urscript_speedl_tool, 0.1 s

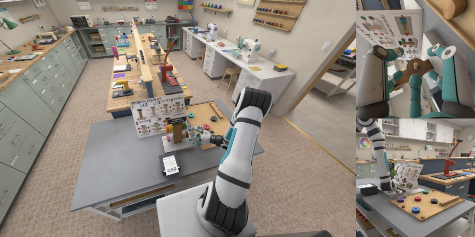R 101 746 572, -83 29 49, -42 27 -87, 61, tips 0 -53 147, 50 -17 147, 24 33 146, 13 -17 94, -39 -12 147. Base. Camera 844, 0 71 70, 100 0 0

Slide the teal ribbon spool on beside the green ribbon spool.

speedl(in_tool([0.030, -0.142, -0.102, -0.04, 0.01, -0.47]), a=5)
rq_move(157)
set_thumb([0.000, 0.000, 0.000])
set_index([0.000, 0.000, 0.000])
set_middle([0.000, 0.000, 0.000])
set_ring([0.000, 0.000, 0.000])
set_little([0.000, 0.000, 0.000])
set_base([0.000, 0.000, 0.00])
